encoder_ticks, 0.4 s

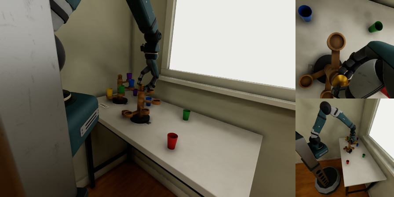R joints 32 27 105 48 46, 470 -220 196, -12 59 -80, 17 -78 -60, 26, tips 14 26 124, 21 66 125, 4 68 126. Torso joints 667. Base. Camera -238 -230 367, 94 -3 -33, -1 -100 6
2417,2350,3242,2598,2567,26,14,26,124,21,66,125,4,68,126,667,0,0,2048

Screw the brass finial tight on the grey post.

2411,2294,3333,2568,3212,11,18,48,117,20,53,121,4,60,123,667,0,0,2048
